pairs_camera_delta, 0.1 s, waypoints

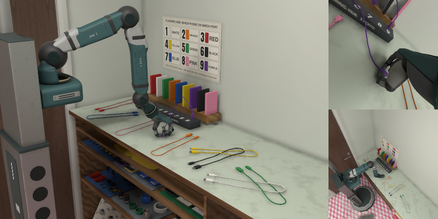R -3 132 1925, -1 95 31, 95 -9 29, 2, tips 18 34 106, 18 58 108, 7 44 65. Base. Camera 732, -1 -95 -32

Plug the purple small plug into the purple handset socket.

position x=+0 y=+0 z=+0 rotation rx=+0.1 ry=-0.2 rz=+0.1 grip=-2 thumb thumb_x=+0 thumb_y=+2 thumb_z=-1 index index_x=+0 index_y=-2 index_z=-2 middle middle_x=+0 middle_y=+0 middle_z=+0 | base forward=+0 left=+0 turn_left=+0.0
